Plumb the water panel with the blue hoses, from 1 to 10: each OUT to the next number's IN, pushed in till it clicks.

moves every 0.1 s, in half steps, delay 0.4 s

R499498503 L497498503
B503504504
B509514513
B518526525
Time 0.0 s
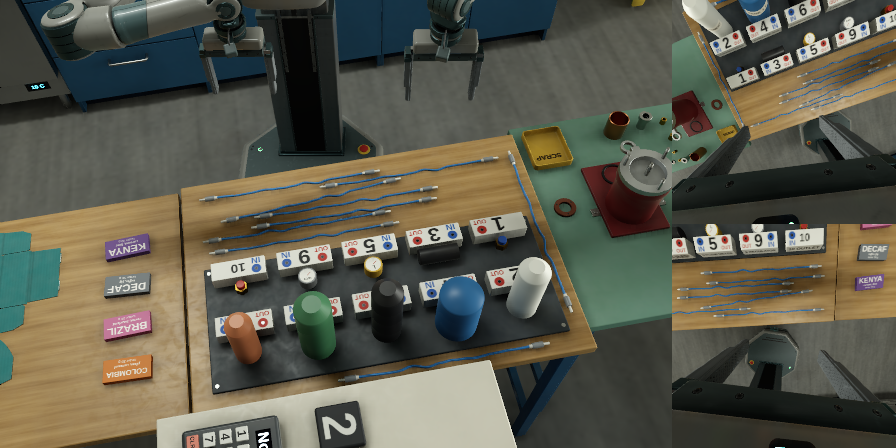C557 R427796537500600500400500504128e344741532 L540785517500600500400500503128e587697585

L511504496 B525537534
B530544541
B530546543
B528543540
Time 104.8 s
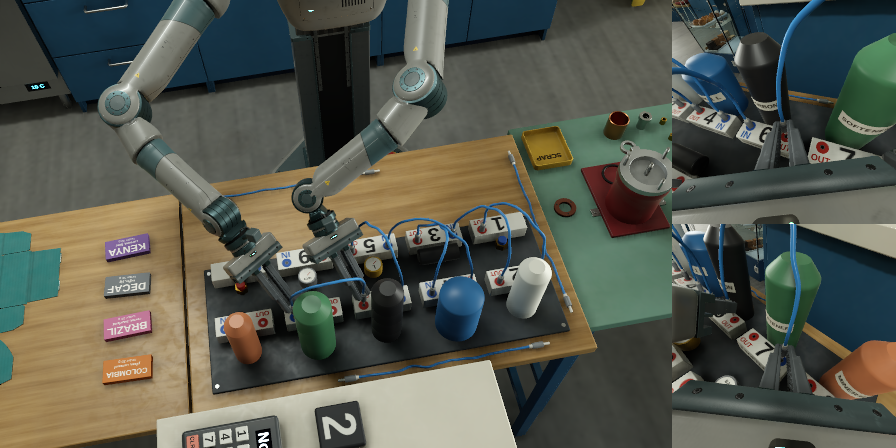C557 R454855421555564446430501429011e361786517 L495855428544565438418500442012e529776515

R503520503 L499518504
R503520503 L501518504
R503520503501500502500 L501520504
R502520506 L503522503
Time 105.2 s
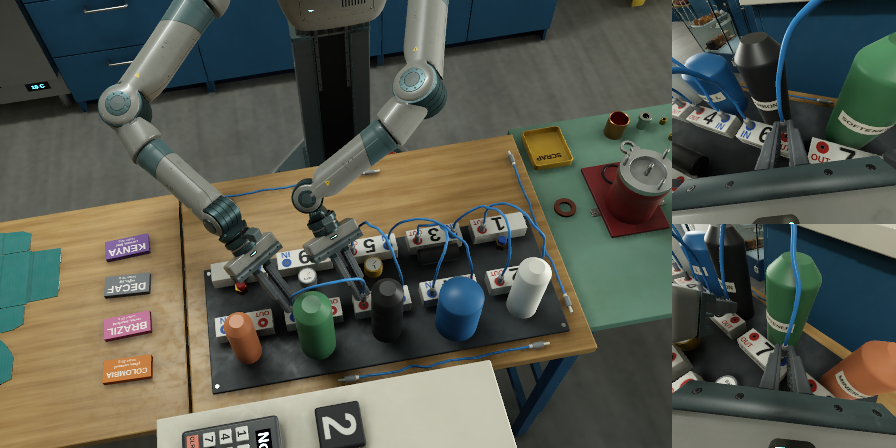C557 R454856421555564446430500429011e361786517 L495856428544565438418500442012e529776515

R502516506 L501516504501500502500
hold
hold
hold
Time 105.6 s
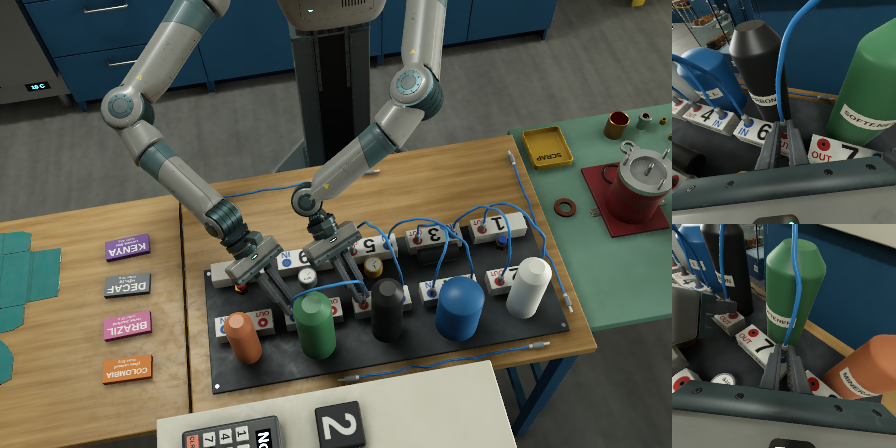C557 R454859421554564446430500429011e362788517 L495859428544564438418501442012e528778516

R501514504503500503500 L501512504
R502522506e513500489 L501520504503500501500
R500534506506500504500 L501528504505500503500
R498544507 L501536504
R498548507508500506500 L502540506508500504500e483520507
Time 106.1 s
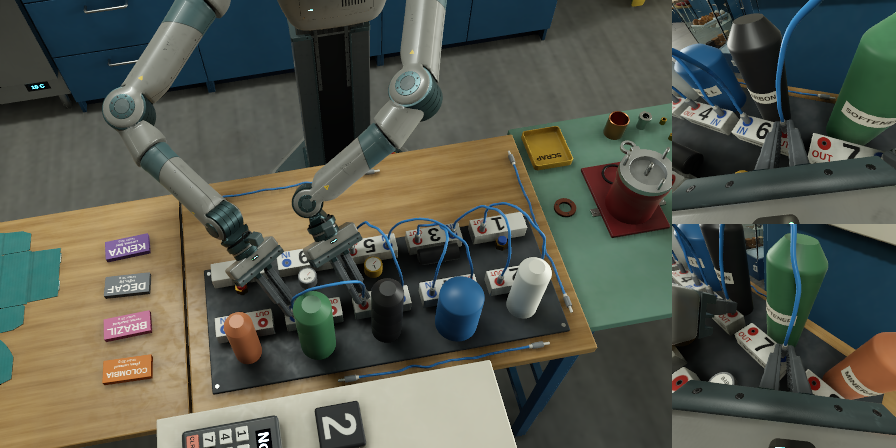C557 R454860421554564445429499429011e363789517 L495861428544564437418500442012e527780516

R496556508511500507500 L502548506
R496564508 L502550506510500505500
R497568509 L502550506
R497566509511500509500 L502552506512500505500
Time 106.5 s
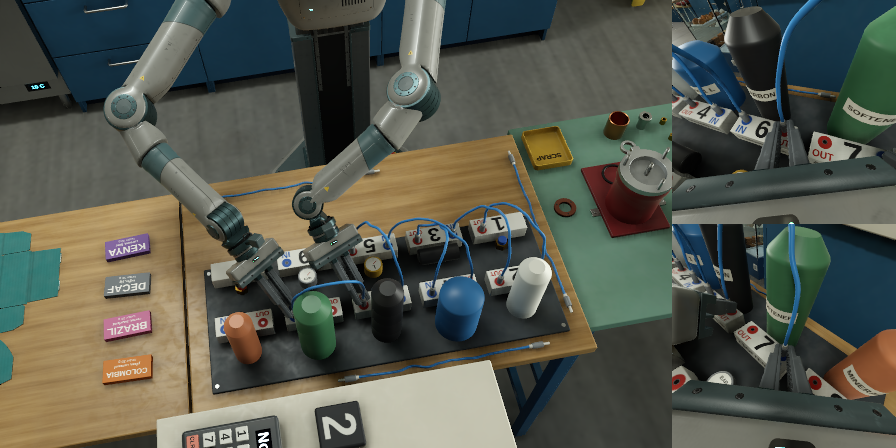C557 R454862421554564446429499429011e364789516 L495862428544564437418500442012e526782517

R497556509 L502550506
R498538507509500508500 L501532504510500505500
R502518506506500506500 L501514504506500504500
R504504505504500505500 L501502502503500503500
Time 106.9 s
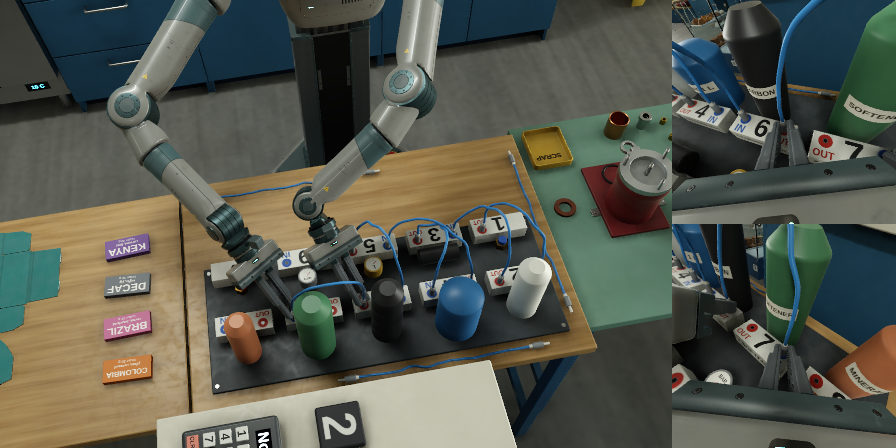C557 R454864421554564445429500429012e365790516 L495863428544563437418500443012e524783517

R504492505501500502500 L503492501501500502500
R504490505 L503490501
hold
hold
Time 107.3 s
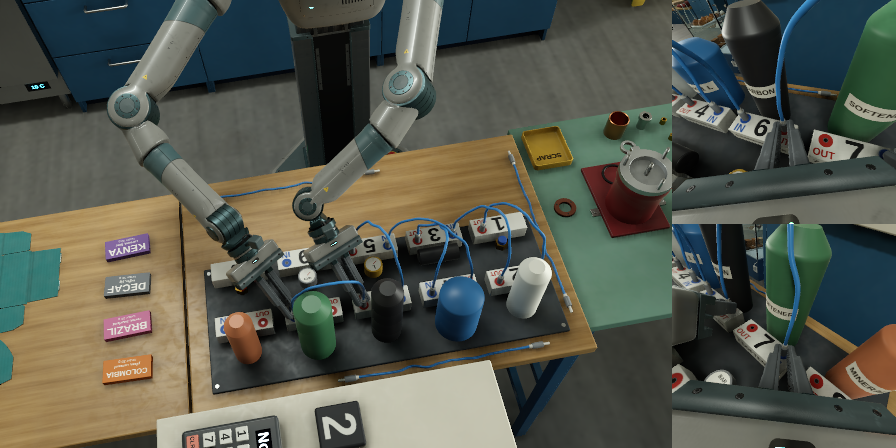C557 R454864421555563445429500429012e365790516 L495864428545563437418500443012e524783517

hold
R504490505500500500516 L503490501497500499516
hold
hold
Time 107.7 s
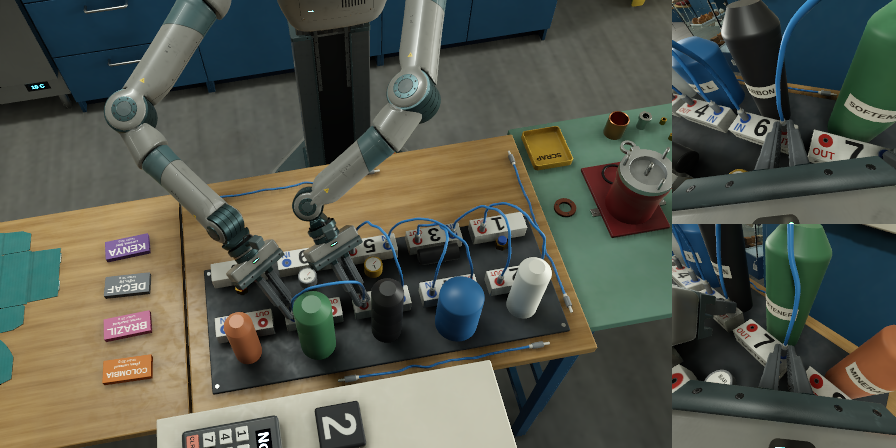C557 R454864421554564446429500429012e364790517 L495864428544564437418500442012e526782517

L500496506
hold
hold
R498500507 L499496504
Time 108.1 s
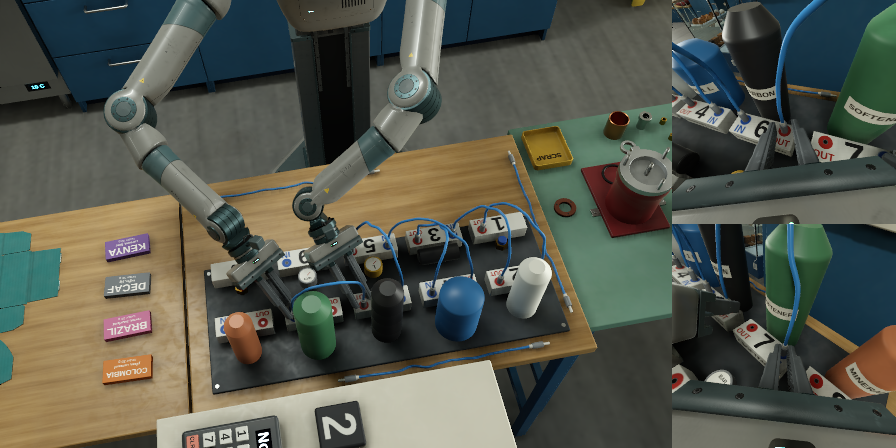C557 R454864421554565446429500429012e364790517 L495863428545564437418500442028e527781516

R491490511 L490484516
R480476523 L477468533502502499500e500474494
R463460543499498504500 L460452557508508498500e505458488
R451452562501494510500 L444444575517516494500e502448487
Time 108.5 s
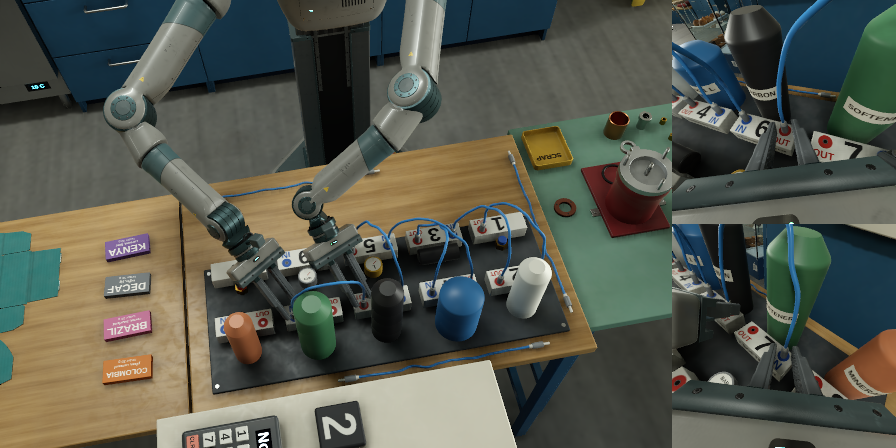C557 R455862421554564446429500429028e363790517 L495863428545563437418500442028e526781517

R445454572506490517500 L440448582524524490500e507448489
R449462575507486523500 L444458581532530488500e503452491
R452474574509482529500 L452470580534534487500e506458492
R455482575510480532500 L458478579536536486500e506464494
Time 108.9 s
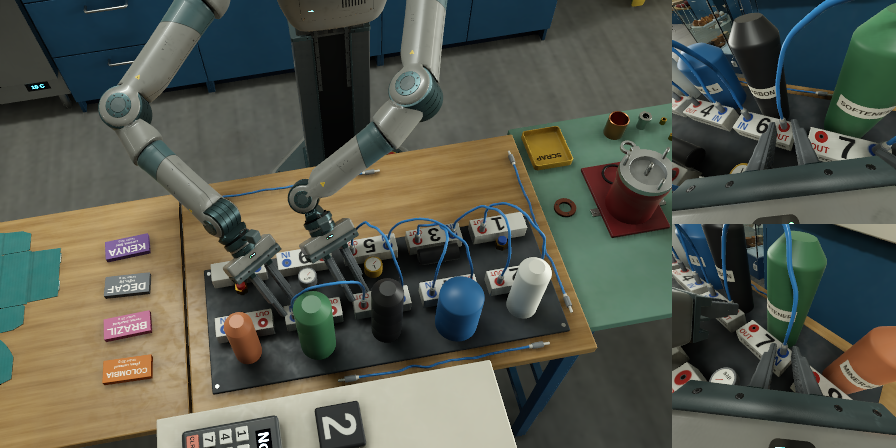C557 R452860424554565446429499429028e359788519 L492859432544564437417501444028e527778515

R456486577510480532500 L461482582536538486500e504466494
R456490579512480532500 L464486585537538486500e505470496
R454494580512482532500 L468492590537536486500e503474497
R455498582510482532500 L473496593536536486500e501482497
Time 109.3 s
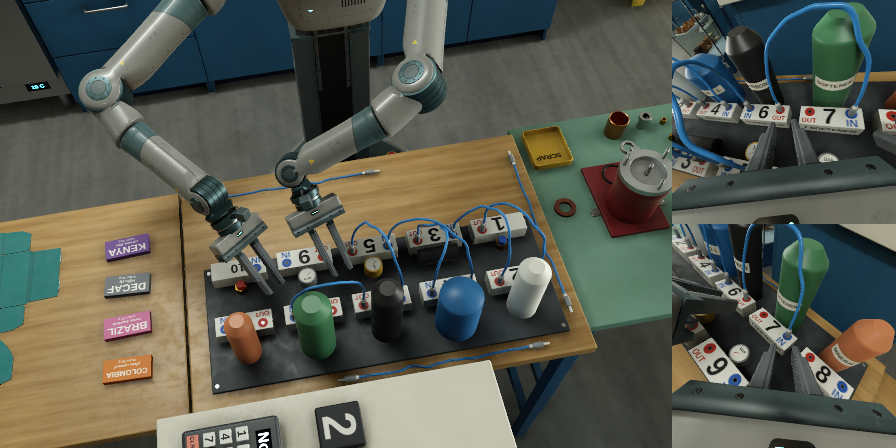C557 R443853435550572451434494425028e350780524 L482852445539570440410513458028e529769514

R455502584510482532500 L479504593536536486500e506484498
R455502584510480532500 L486506593536538486500
R456508586510480532500 L493510595536538486500
R458510585510480532500e491478505 L497514595536536488500
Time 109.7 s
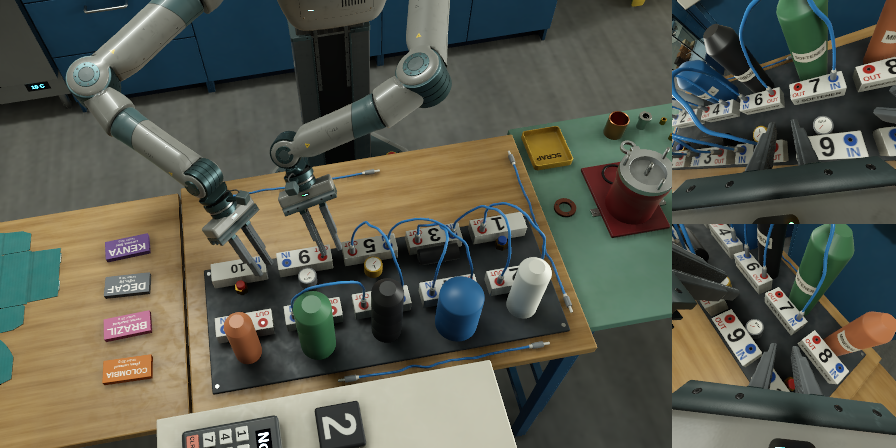C557 R436852447541582460444488418028e345773526 L476850458533579448406527481028e531763513

R459512587510482532500 L503516596536536488500
R459514587510482532500 L507520594536536488500
R461516586510482532500 L512522595536538486500
R462518586510482532500 L515524594536538486500e506504500
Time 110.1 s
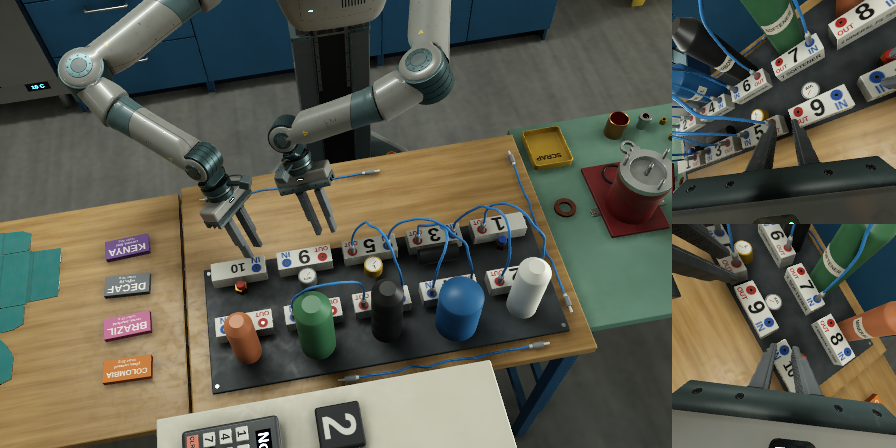C557 R429852460529590469455484412028e342769529 L474851472529585457407536507028e532761512

R464520585510480532500 L519524593536538486500
R464520583511480534500 L521524590536538486500
R466520582511480534500 L524524589536538488500
R467520580510482532500 L526524586536538488500
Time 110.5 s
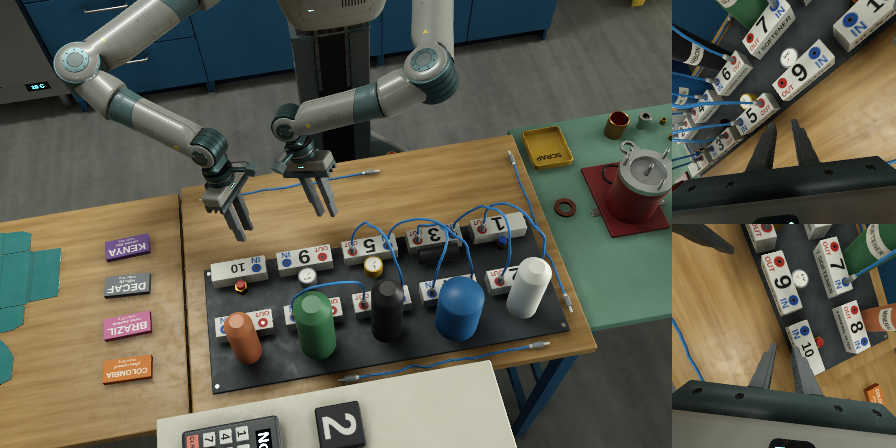C557 R422855474516596476468482407028e341766530 L474854487528591468413538533028e534761512

R466520578510482532500 L527524584536538488500
R468520577510482532500 L526522582534538487500
R469520575510480532500e527510474 L527522577534538487500
R471518572511480534500 L528520573534538487500
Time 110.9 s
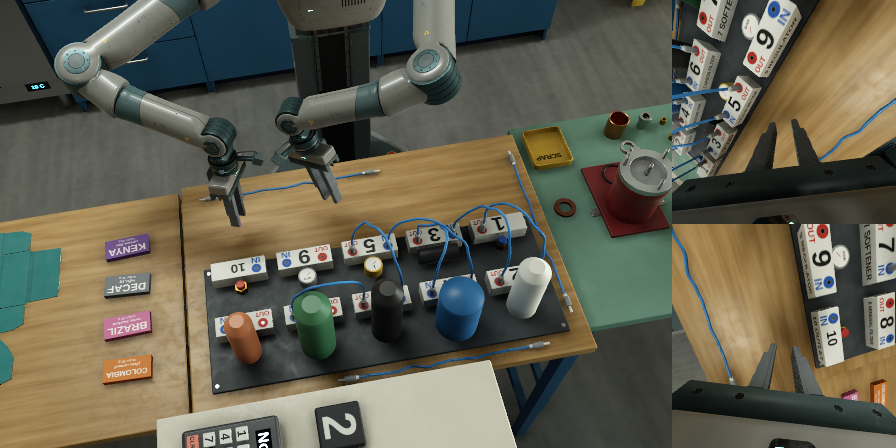C557 R416858487501598483481483403028e341767529 L477858501529593480426536557028e536762512

R473516567511480534500 L526518569534538487500
R477516564511480534500 L525516564534538487500
R477514560510482532500 L523516558534538487500
R480514555508482531500 L520514555534536487500
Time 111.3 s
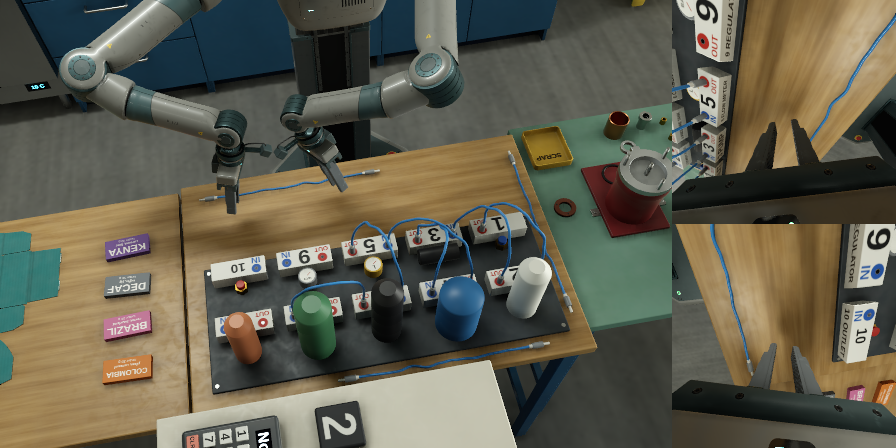C557 R411862499485598488494486401028e344769527 L482862514533594491443528577028e537765512

R482514548507484529500 L518514549530532490500e484516503
R484514543508486525500 L516514543525528492500
R486516536506490519500 L514514536519522494500
R490516528504492513500 L511514528513516496500
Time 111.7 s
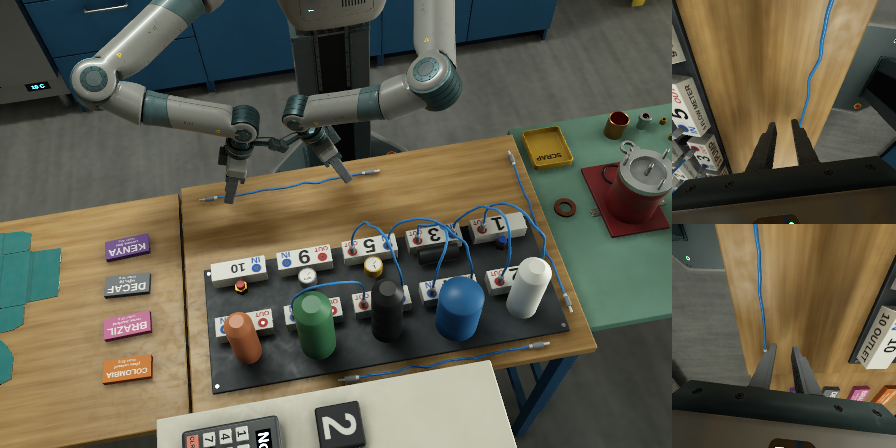C557 R407865509468594491507493401028e350771522 L486865524539592500462515591028e536768513

R493512519 L506510519
L504506511
hold
hold
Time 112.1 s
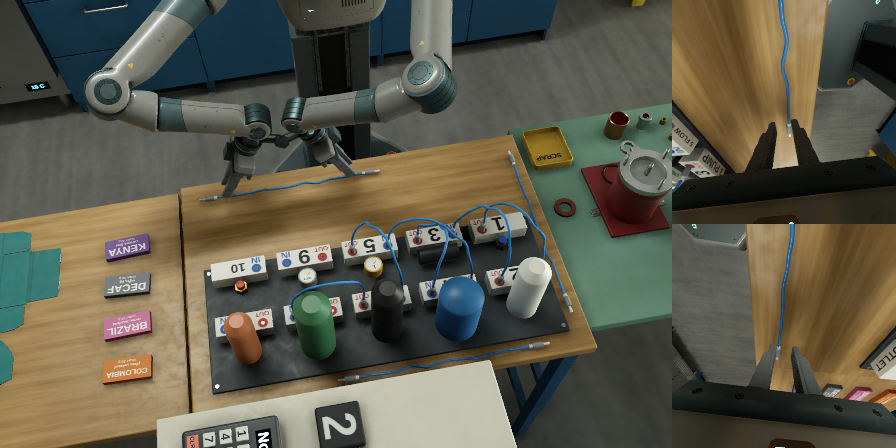C557 R404867516456590492515498401028e356776518 L488868531544589507479503598028e534770513

hold
hold
hold
hold
